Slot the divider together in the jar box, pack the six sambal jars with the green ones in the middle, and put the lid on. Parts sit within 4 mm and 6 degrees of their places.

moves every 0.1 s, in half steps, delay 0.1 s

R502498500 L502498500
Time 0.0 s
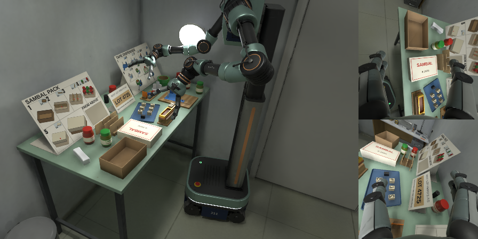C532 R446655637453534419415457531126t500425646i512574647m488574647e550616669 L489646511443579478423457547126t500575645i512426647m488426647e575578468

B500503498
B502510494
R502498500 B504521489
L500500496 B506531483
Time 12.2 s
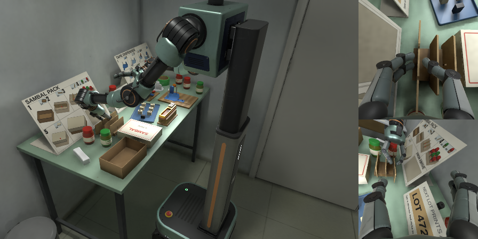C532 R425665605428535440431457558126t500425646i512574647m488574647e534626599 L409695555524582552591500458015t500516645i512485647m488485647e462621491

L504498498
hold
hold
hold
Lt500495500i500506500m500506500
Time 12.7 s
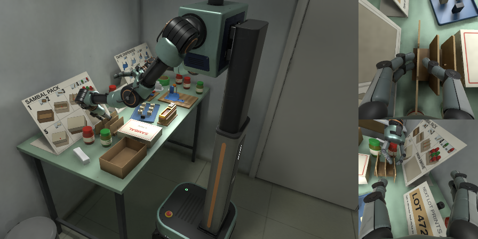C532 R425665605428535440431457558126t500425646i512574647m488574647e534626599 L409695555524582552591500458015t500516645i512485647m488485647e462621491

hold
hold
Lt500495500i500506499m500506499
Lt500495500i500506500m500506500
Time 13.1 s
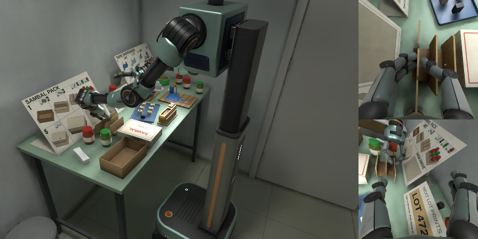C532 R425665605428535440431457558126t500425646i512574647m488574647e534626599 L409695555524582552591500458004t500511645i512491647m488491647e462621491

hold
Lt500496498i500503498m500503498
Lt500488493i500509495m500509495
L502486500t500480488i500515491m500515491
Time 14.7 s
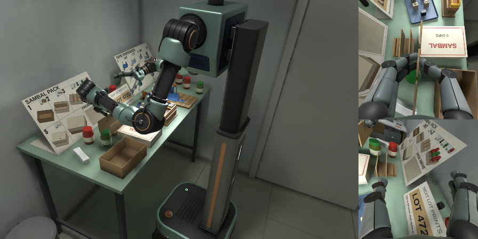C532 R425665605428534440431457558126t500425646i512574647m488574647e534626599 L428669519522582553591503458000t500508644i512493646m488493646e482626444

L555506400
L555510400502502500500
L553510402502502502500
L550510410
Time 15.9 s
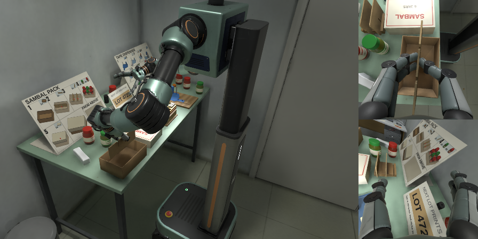C532 R425665605428535440431457558126t500425646i512574647m488574647e534626600 L446676485521582554590505457000t500508644i512493646m488493646e484590405

hold
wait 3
L504508500500498504500
L506520503502496504500
L506524503
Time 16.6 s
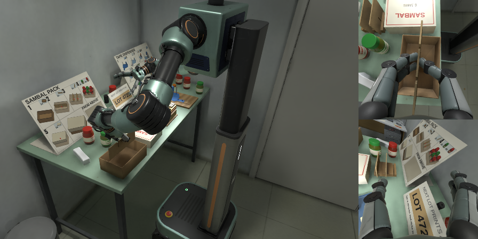C532 R425665605428535440431457558126t500425646i512574647m488574647e534626600 L446678485519582555591506458000t500508644i512493646m488493646e486593405

L504526500500500502500
L502534500
L502544500
L502552500
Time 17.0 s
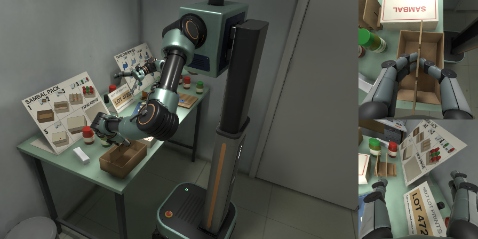C532 R425665605428535440431457558126t500425646i512574647m488574647e534626600 L446686485519582555591507458000t500508644i512493646m488493646e492603410

L502554500
L502544500
L502528500
L504514500
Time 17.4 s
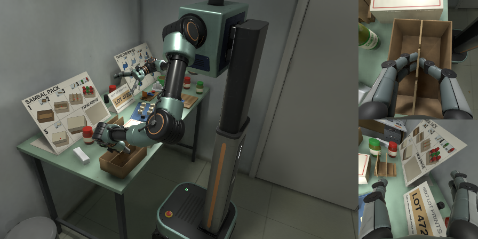C532 R425665605428535440431457558126t500425646i512574647m488574647e534626600 L446695485519582555591507458000t500508644i512493646m488493646e497612417

L502504500
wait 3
L502498500t500490495i500509496m500509496
Lt500499500i500501500m500501500
Lt500502500i500499500m500498500
Lt500502500i500497500m500497500
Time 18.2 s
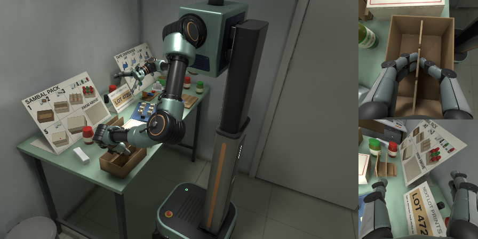C532 R425665605428535440431457558126t500425646i512574647m488574647e534626600 L446696485519582555591507458000t500509645i512493646m488492646e497612418

Lt500503500i500496500m500496500
Lt500505500i500494500m500494500
Lt500506500i500494500
Lt500504500m500496500
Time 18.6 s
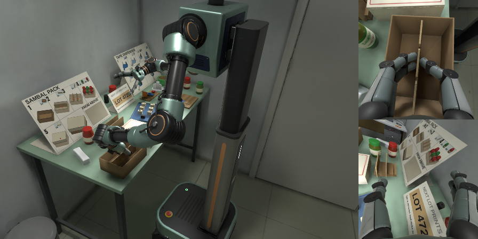C532 R425665605428535440431457558126t500425646i512574647m488574647e534626600 L446696485519582554591507458008t500513645i512488646m488488646e497612418

Lt500502501
hold
L502484500
L502458500
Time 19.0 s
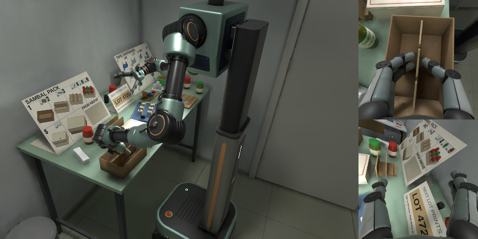C532 R425665605428535440431457558126t500425646i512574647m488574647e534626600 L446696485519582555591507459014t500516645i512485646m488485646e497611417

L499432508
L494414524
L486418549500500498500
L477438578
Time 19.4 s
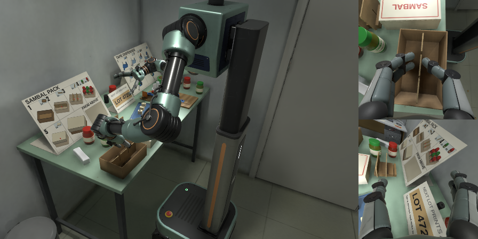C532 R425665605428535440431457558126t500425646i512574647m488574647e534626600 L445681488519582554591507458014t500516646i512485646m488485646e490603411

L469462598498500498500
L467480603498500498500
L467492605498500498500
L466496607
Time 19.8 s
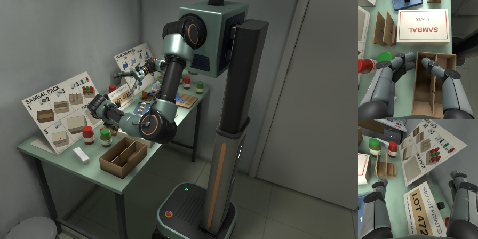C532 R425665605428535440431457558126t500425646i512574647m488574647e534626600 L439675506520582554591505458014t500516646i512485646m488485646e490618426

L467498605496500500500
L465502605494500499500
L465506605494500501500
L466508607494500501500
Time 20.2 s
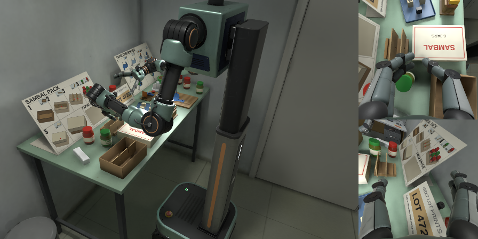C532 R425665605428535440431457558126t500425646i512574647m488574647e534626599 L431675529521583552591503458014t500516646i512485646m488485646e487632458

L469510602492500501500
L470510594492500501500
L475508580
L483506557496500502500
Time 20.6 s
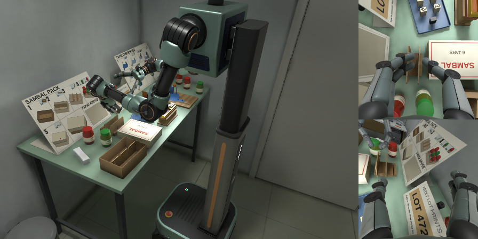C532 R425665605428535440431457559126t500425646i512574647m488574647e534626599 L423678554521586547591500458014t500516646i512485646m488485646e479630488

L491502531
L497498512
hold
hold
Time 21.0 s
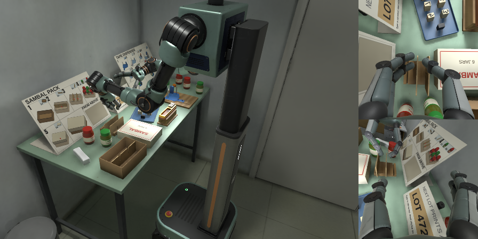C532 R425665605428534440431457558126t500425646i512574647m488574647e534626599 L421679560521587545591500458014t500516646i512485646m488485646e478628493

hold
hold
L498500498
hold
hold
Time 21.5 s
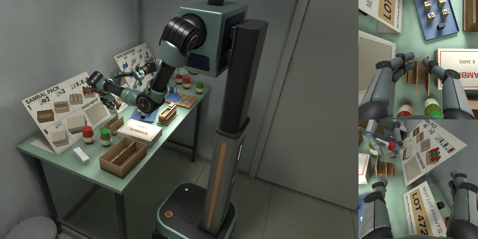C532 R425665605428534440431457558126t500425646i512574647m488574647e534626599 L421679560521587545591500458014t500516646i512485646m488485646e477628492

hold
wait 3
L502518498
L502540498500498500500
L502554498
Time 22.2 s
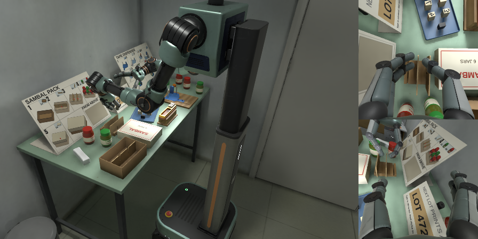C532 R426665605428534440431457558126t500425646i512574647m488574647e534626599 L421682560521587546591500458014t500516646i512485646m488485646e477628492

L502558498
L502550498
L502534498
L502516498
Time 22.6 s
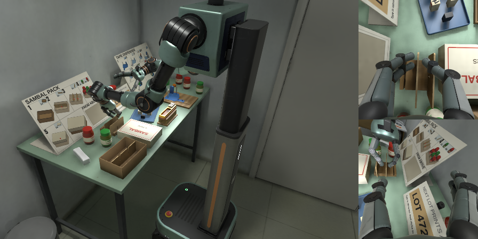C532 R425665605428535440431457558126t500425646i512574647m488574647e534626599 L421693560521587546591500458014t500516646i512485646m488485646e476628493

L502506498
hold
hold
hold
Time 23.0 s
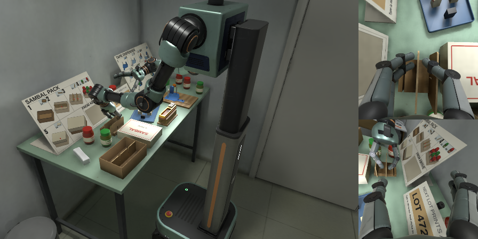C532 R425665605428534440431457558126t500425646i512574647m488574647e534626599 L421695559521587546591500458014t500516646i512485646m488485646e476628493

hold
hold
L504498500
hold
hold
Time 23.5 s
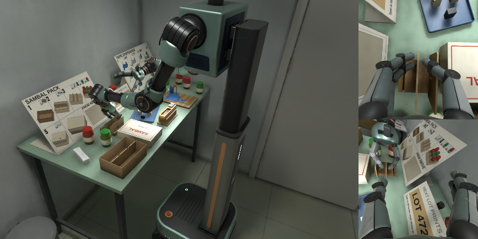C532 R425665605428534440431457558126t500425646i512574647m488574647e534626599 L421695560520587546591500458014t500516646i512485646m488485646e476628493

hold
Lt500495500i500504500m500504500
hold
Lt500495500i500504500m500504500
Lt500495500i500504500m500505500
